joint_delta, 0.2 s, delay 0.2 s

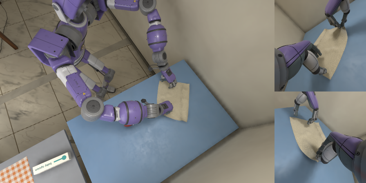R joints 109 41 -103 69 107 -29 -34, 652 -186 830, 13 -2 -99, 65 76 7, 0, tips 16 30 123, 20 44 123, 5 43 124, -12 47 122. L joints 121 17 -125 81 55 -31 68, 617 -1 822, 4 -2 -100, -90 43 -4, 53, tips 15 -12 125, 21 -81 125, 4 -81 125, -13 -81 122. Torso joints 405. Base. Camera 560 -478 1785, -11 35 -93, 95 32 1

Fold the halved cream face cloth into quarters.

Rt501508498i500495498m500499500r500500500 L495506500509492498505501t500500500i500500500m500500500r500500500 B500500500
